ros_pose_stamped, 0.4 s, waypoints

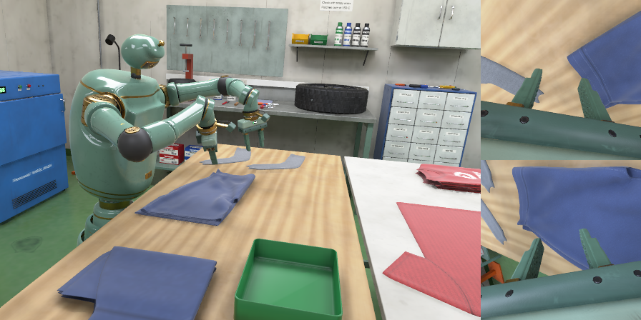R 458 -88 159, 8 49 -87, 26 -85 -45, 54. L 571 140 151, 16 13 -98, -76 -62 -20, 54. Base. Camera 794 -1356 525, -18 94 -28, 98 20 5
right_pose: {position: {x: 0.4579, y: -0.0884, z: 0.1587}, orientation: {x: -0.960, y: -0.117, z: -0.072, w: 0.244}}
right_gripper: {position: 0.0537}
left_pose: {position: {x: 0.5706, y: 0.1403, z: 0.1514}, orientation: {x: -0.898, y: 0.427, z: -0.045, w: 0.092}}
left_gripper: {position: 0.0538}
base: {forward: 0.0000, left: 0.0000, turn_left: 0.000}

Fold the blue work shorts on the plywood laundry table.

right_pose: {position: {x: 0.4316, y: -0.0470, z: 0.1640}, orientation: {x: -0.981, y: -0.132, z: -0.086, w: 0.111}}
left_pose: {position: {x: 0.5705, y: 0.1402, z: 0.1518}, orientation: {x: -0.898, y: 0.427, z: -0.046, w: 0.092}}
base: {forward: 0.0003, left: 0.0000, turn_left: 0.000}
